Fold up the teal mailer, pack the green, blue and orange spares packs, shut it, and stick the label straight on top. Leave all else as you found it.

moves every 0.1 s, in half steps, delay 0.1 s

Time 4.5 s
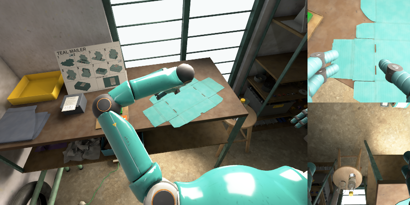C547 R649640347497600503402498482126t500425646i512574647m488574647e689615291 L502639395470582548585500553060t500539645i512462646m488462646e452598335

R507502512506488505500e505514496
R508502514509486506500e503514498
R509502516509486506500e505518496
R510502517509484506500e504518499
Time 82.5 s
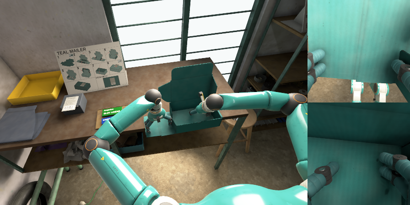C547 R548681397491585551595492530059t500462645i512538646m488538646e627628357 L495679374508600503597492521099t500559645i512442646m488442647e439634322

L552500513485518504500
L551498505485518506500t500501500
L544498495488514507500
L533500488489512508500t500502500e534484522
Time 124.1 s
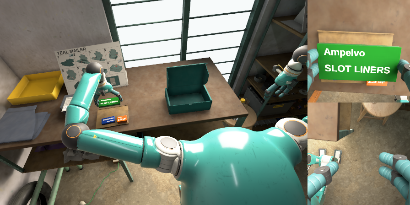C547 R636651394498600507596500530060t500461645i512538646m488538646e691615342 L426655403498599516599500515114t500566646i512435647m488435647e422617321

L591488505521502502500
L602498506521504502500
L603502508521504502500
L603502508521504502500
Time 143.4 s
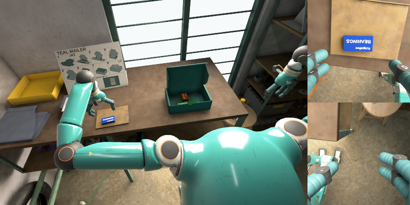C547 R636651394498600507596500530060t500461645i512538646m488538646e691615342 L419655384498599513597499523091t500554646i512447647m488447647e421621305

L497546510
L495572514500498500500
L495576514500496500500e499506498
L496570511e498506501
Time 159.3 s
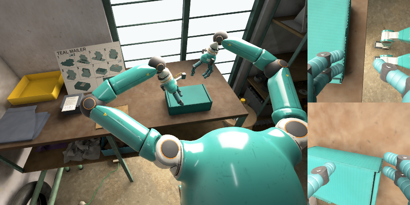C547 R556652446466594497591534523068t500458645i512544646m488543646e634620405 L518645387544590502517494402039t500528646i512472647m488472647e431609346

R586488441506502495500t500503500i500497500m500497500 L422504476488444514500t500496499i500504499m500504499e478506434
R585496434506502495500t500512499i500493500m500493500 L422506479489444516500t500488497i500510498m500510498
R584498432506502495500t500503500i500497500m500497500 L422508479486444515500t500503502i500499501m500499501
R584498432505502496500t500509499i500491499m500491499 L420508480486444515500t500504502
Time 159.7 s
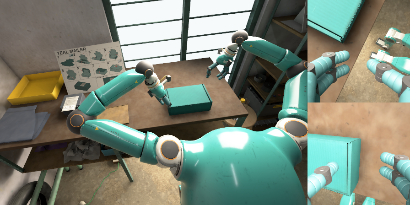C547 R575649434469595503593530523059t500462645i512539646m488539646e655619396 L500646382533594510555490417024t500520644i512479645m488479645e425611330

R585498434504502495500t500504500i500494500m500494500e583486428 L420508480488444514500
R587498436505500494500t500510500i500488500m500489500e575488424 L423508480489444516500i500498501
R589500439503498490500t500503500i500497500m500497500e565492424 L420508480488444517500
R591504442498496484500t500514497i500489498m500490498 L421508481486444515500
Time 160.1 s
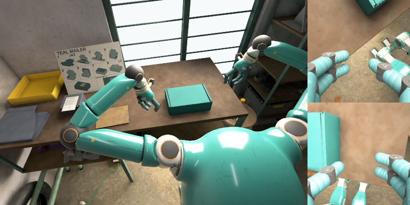C547 R594648419472596508594526523043t500471645i512531646m488530646e673617381 L482648377518598512586491449029t500523645i512477646m488478646e422614319

R591504445498496481500t500503500i500496500m500496500 L421508481488444514500
R589504446498496481500t500501501m500497501 L427508482488446514500
R592506446498496481500t500501501i500499501m500499501 L454504489493466510500
R592506446498494481500t500512497i500491498m500491498 L485502496
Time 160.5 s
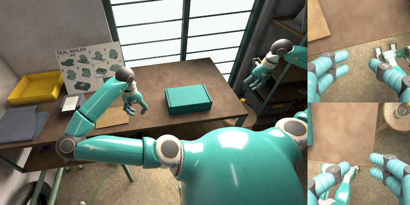C547 R617649405485599508596512526030t500477645i512524646m488524646e686615359 L463650373502600507600498493029t500524645i512477647m488478646e421617311

R592506446498494481500t500502500i500498500m500498500
R585506450498496484500t500496501i500501500m500501500
R553504468500498490500i500504501m500504501
R517500490499500496500i500503501
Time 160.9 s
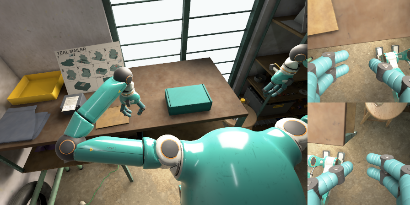C547 R636651394497600507596501529025t500479645i512521646m488521646e691614341 L462650373501600507600500495029t500524645i512477647m488478646e421617311

Rm500501501
hold
B499500500
B492504502
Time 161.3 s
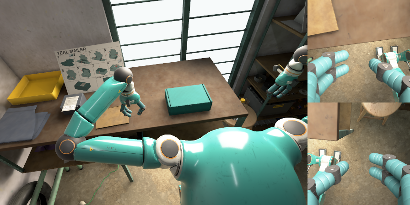C547 R636651394498600507596500529030t500476645i512523647m488523647e691614341 L462650373501600507600500495029t500524645i512477647m488478646e421617311

B479510506
B466516509
B456521511
B451523513
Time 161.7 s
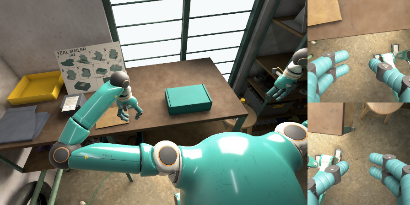C547 R631651384498600506595500531030t500476645i512523647m488523647e686614331 L457650360500600507600500496029t500524645i512477647m488478646e417617294

B451522513
B458519511
B470514508
B484508504
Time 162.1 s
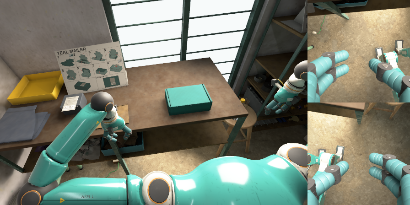C547 R622650366498600507594500534030t500476645i512523647m488523647e679614318 L449650336500600507600500500029t500524645i512477647m488478646e412617273

hold
R502504506
hold
hold
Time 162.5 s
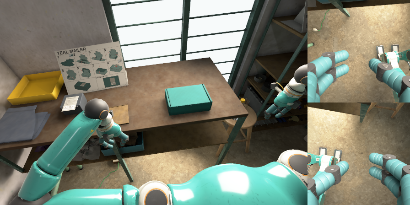C547 R620651364498600507594500535030t500476645i512523647m488523647e678614315 L448650332500600507600500500029t500524645i512477647m488478646e410617268

hold
hold
hold
L458502521514488495500
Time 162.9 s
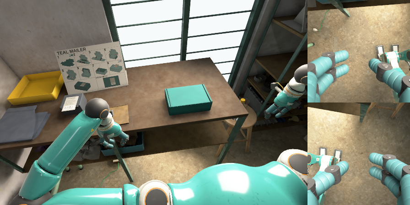C547 R620651363498600507594500535030t500476645i512523647m488523647e678614314 L448650332500600507600500500029t500524645i512477647m488478646e410617268

L417504542527476490500
L400506547532472486500
L400506550533472488500
L400506550534472489500e507516462
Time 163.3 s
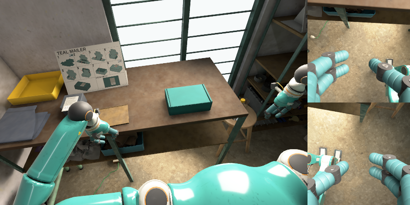C547 R620651363498600507594500535030t500476645i512523647m488523647e678614314 L434651340506597522599491514029t500524645i512477647m488478646e411619259

L400506550534472489500
L401506548533470488500
L401508548532470489500
L401508548533472491500
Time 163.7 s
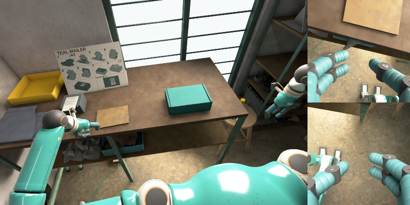C547 R620651363498600507594500535030t500476645i512523647m488523647e678614314 L410652353507587549591474532029t500524646i512477647m488478646e412621252

L401508548534472489500
L401508548533470488500e494510509
L403506550533470488500e492512519
L402506553534470489500
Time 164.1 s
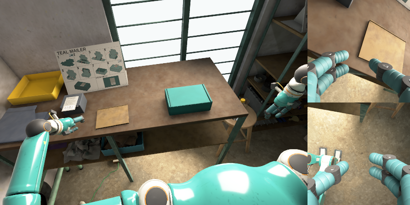C547 R620651363498600507594500535030t500476645i512523647m488523647e678614314 L391653363503574567581459541029t500524646i512477647m488478646e412622253

L404508552534470489500
L404508552533472488500
L409508548532472489500
L443504530521482494500
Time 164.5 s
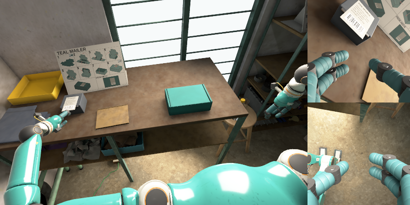C547 R620651363498600507594500535030t500476645i512523647m488523647e678614314 L371654375494556583567441544029t500524646i512477647m488478646e410623261

L480500510507492500500
hold
L500500500
L498504504502498496500
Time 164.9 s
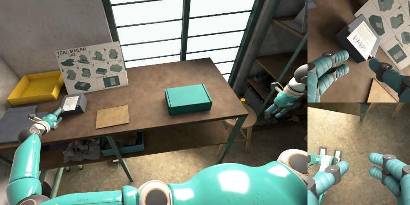C547 R620651363498600507594500535030t500476645i512523647m488523647e678614314 L363654379489549587562435544029t500524646i512477647m488478646e409623264

L498514517505488476500
L497522530509476456500
L496528538509470446500
L496530538509470446500
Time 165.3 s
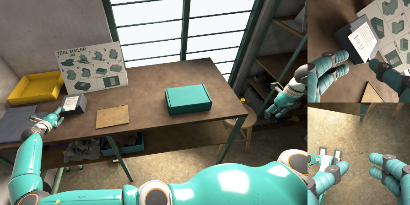C547 R620651363498600507594500535030t500476645i512523647m488523647e678614314 L363657382489547587545424547029t500524646i512477647m488478646e409622268

L496528538511470444500
L496524535512472449500
L495518531507484470500
L497510527
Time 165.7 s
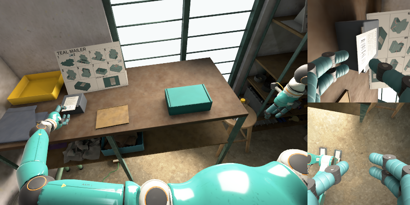C547 R620651363498600507594500535030t500476645i512523647m488523647e678614314 L362663391489545588500411546029t500524646i512477647m488478646e409621278

L498506524499500498500
L497504522t500496500i500504500m500504500
L499502516t500495500i500505500
Lt500495500i500505500m500504500
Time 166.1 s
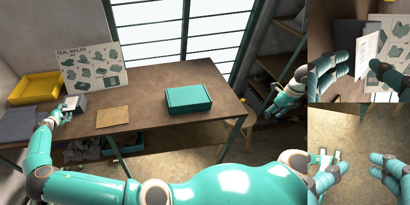C547 R620651363498600507594500535030t500476645i512523647m488523647e678614314 L362665397490546588494411545027t500522646i512478647m488479646e409621285

Lt500495500i500505500m500504500
Lt500495500i500505500m500504500
Lt500495500i500505500m500504500
Lt500495500i500505500m500504500
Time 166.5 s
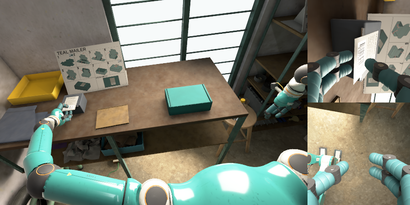C547 R620651363498600507594500535030t500476645i512523647m488523647e678614314 L362665397490546588495411545017t500517645i512484647m488483646e409621285

Lt500495500i500505500m500504500
Lt500495500i500505500m500504500
Lt500495500i500505500m500504500
Lt500495500i500506500m500504500
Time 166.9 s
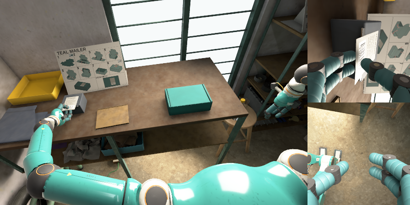C547 R620651363498600507594500535030t500476645i512523647m488523647e678614314 L362665397490546588495411545006t500511646i512489647m488487646e409621285

Lt500496500i500506500m500505500
Lt500499500i500501500m500505500
Lt500500499m500505500
Lt500496498i500504498m500501499
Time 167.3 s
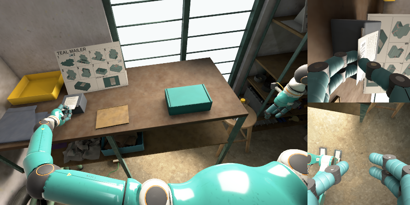C547 R620651363498600507594500535030t500476645i512523647m488523647e678614314 L362665397490545588495411545000t500508646i512492648m488492647e409621285

Lt500491496i500508497m500504498
Lt500486494i500511495m500507496
L500498500t500486494i500511495m500509496
L499488498i500511495
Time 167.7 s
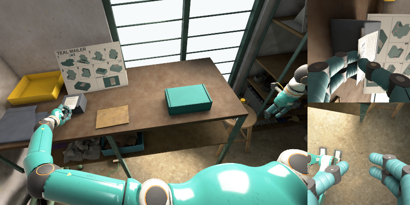C547 R620651363498600507594500535030t500476645i512523647m488523647e678614314 L362664397490545588495411545000t500507645i512493647m488493646e409621285

L499478496
L499472496
L501468492
L508450481
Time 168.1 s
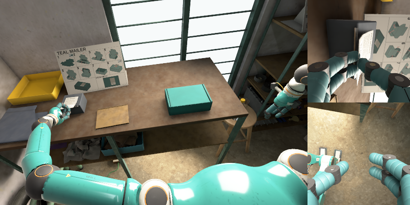C547 R620651363498600507594500535030t500476645i512523647m488523647e678614314 L361661396490546588495411545000t500506645i512494647m488493646e409620284

L517436470
L535442474
L552458486
L573476501
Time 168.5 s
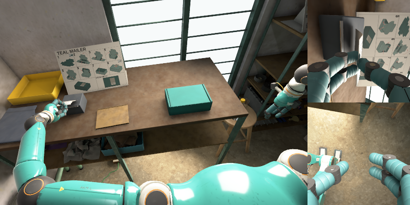C547 R620651363498600507594500535030t500476645i512523647m488523647e678614314 L367648391490546588495411545000t500506645i512494647m488493646e409621272

L589488509
L596496511
L597498513e499508486
L597498513
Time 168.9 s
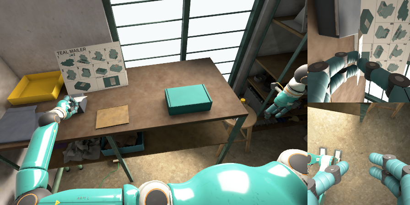C547 R620651363498600507594500535030t500476645i512523647m488523647e678614314 L384645392489546588495411545000t500506645i512494647m488493646e409621268

L595496514
L594500512
L598496514
L598498514
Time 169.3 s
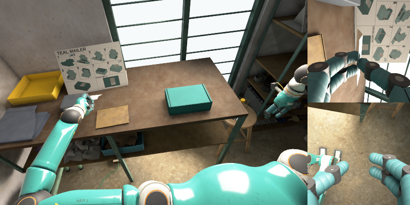C547 R620651363498600507594500535030t500476645i512523647m488523647e678614314 L405645394489546588495411545000t500506645i512494647m488493646e409621268

L595498514
L595498514
L597498513
L597498513
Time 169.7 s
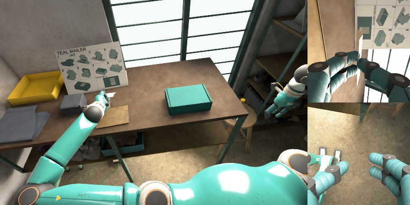C547 R620651363498600507594500535030t500476645i512523647m488523647e678614314 L426644397489545588495411545000t500506645i512494647m488493646e409619274

L597498513
L597498513
L597498513e517472567
L595498514
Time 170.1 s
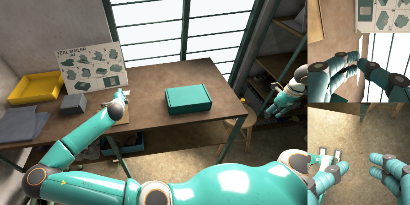C547 R620651363498600507594500535030t500476645i512523647m488523647e678614314 L448644399489546588495411545000t500506645i512494647m488493646e411615286

L595496514
L596498511
L597498513e542470581
L597498513e550470580
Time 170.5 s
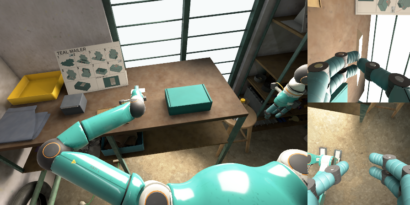C547 R620651363498600507594500535030t500476645i512523647m488523647e678614314 L469643402489545588495411545000t500506645i512494647m488493646e417609303

L595496514e556474578
L594498512e565476577
L597498513e569476573
L597496513e574480569
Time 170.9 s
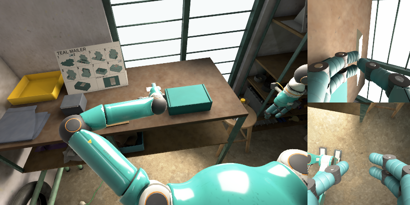C547 R620651363498600507594500535030t500476645i512523647m488523647e678614314 L490643404489546588495411545000t500506645i512494647m488493646e430603320

L595496514t500488494m500509495e579484563
L595498514e583486558
L596498511e587490553
L597496513e589490546
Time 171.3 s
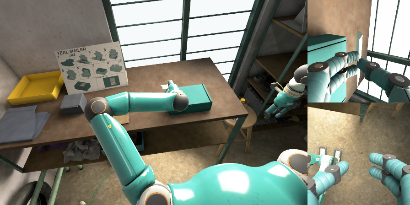C547 R620651363498600507594500535030t500476645i512523647m488523647e678614314 L511642407489546588495411545000t500506645i512494647m488493646e447599334

L597498513e590494540
L596496511e591498535
L588496512e585500527
L555498507
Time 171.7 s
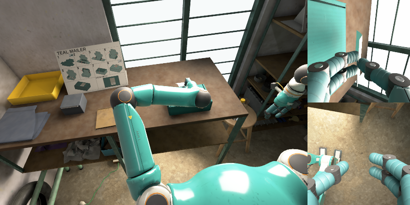C547 R620651363498600507594500535030t500476645i512523647m488523647e678614314 L532641409489546588495411545000t500506645i512494647m488493646e467597343

hold
hold
hold
R475492536503500500500
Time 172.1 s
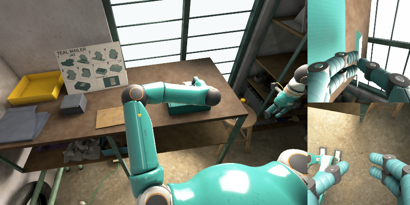C547 R620651363498600507594500535030t500476645i512523647m488523647e678614314 L539641410489546588494411545000t500506645i512494647m488493646e474597345

R448484574
R434484589504500499500 L500502503
R436484588
R437482587506498501500
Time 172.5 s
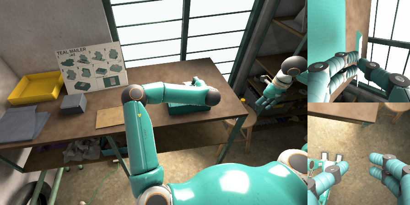C547 R611648376498600508594499535030t500476645i512523647m488523647e672615332 L539641410489546588495411545000t500506645i512494647m488493646e474598345

R439482585507498500500e436504585
R437482587e430498577
R436482585506500501500e429492565 L500506500
R437484587507500500500e425482556 L500530497
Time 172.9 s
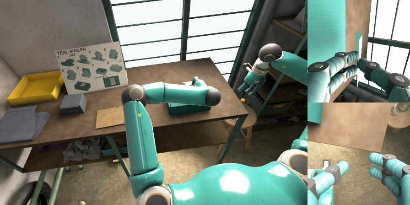C547 R595644397498599511593498536030t500476645i512523647m488523647e653616356 L540641410489546588495411545000t500506645i512494647m488493646e474598345

R437482587507498500500e423478547 L500556493
R436482585507498500500e421472539 L502558489497500500500
R435486581e417480536 L502544486
R430492567506500501500e416490535 L501532484494500499500
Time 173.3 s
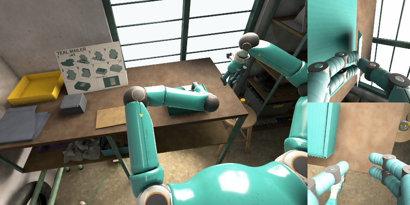C547 R583641414498599514593497536030t500476645i512523647m488523647e640612364 L540651409489546588494411546000t500506645i512494647m488493646e475602347

R420502550506500501500e419494528 L500524487492500499500
R409512532 L502518493486500498500
R400522517 L500512497480500497500
R401532504 L498508501478500497500
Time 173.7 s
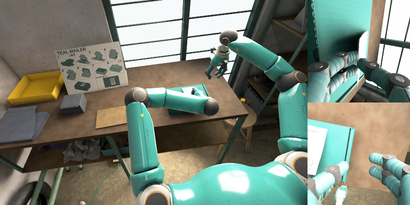C547 R563642426498599516593496536030t500476645i512523647m488523647e616611372 L540657406490554584494416553000t500506645i512494647m488493646e474604348

R403538497500500500500 L500508503476500495500
R409546488496500501500 L501506504478500497500
R417548482492500499500 L501506504478500497500
R450532487494500499500 L500504503486500498500
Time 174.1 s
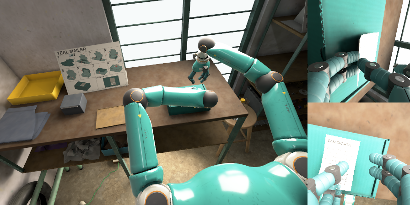C547 R544649425498599515593496536030t500476645i512523647m488523647e604614374 L540659406491566574492425566000t500506645i512494647m488493646e473605348

hold
hold
hold
R498500501
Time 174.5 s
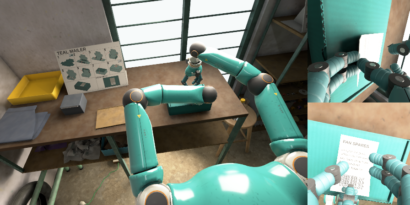C547 R538653423499599513593497536030t500476645i512523647m488523647e599615375 L540659407491571570491429570000t500506645i512494647m488493646e473605348

hold
R499514496493500500500 L503500498
R502538489482500499500 L508500494500498500500
R502550486480500497500 L509500496
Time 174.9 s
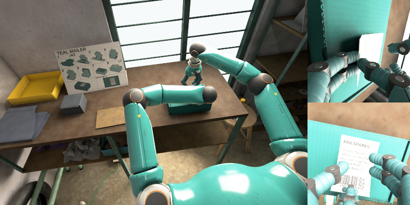C547 R538654423498599511593498536030t500476645i512523647m488523647e598616375 L540659407491571570491429570000t500506645i512494647m488493646e473605348

R502546489
R501534494
R502522499
R499524498
